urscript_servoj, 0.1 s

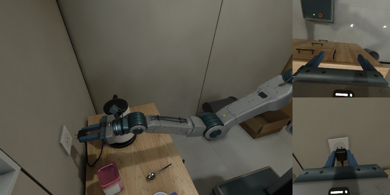R joints 62 3 51 -10 -30 -170, 989 -299 230, 98 -13 -12, -13 -99 0, 35. L joints -21 143 123 128 -45 28, 450 379 152, 0 0 -100, 0 100 0, 110. Torso joints 629. Camera 835 126 701, -18 -76 -63, -96 26 -4
servoj([1.0885, 0.0500, 0.8840, -0.1669, -0.5285, -2.9596]) # right
rq_move(174) # right
servoj([-0.3629, 2.4979, 2.1479, 2.2268, -0.7863, 0.4813]) # left
rq_move(0) # left
set_torso([0.629])

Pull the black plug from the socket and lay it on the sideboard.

servoj([1.0845, 0.0505, 0.8959, -0.1653, -0.5351, -2.9613]) # right
rq_move(193) # right
servoj([-0.3617, 2.4973, 2.1488, 2.2258, -0.7867, 0.4820]) # left
